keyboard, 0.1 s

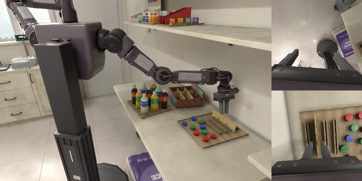R 501 554 853, 7 97 -22, -95 0 -31, 24. L -518 208 1359, 0 100 0, 97 0 -26, 110. Base. Camera 647, -2 42 91, 100 4 0

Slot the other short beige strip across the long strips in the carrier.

R> f6 s1
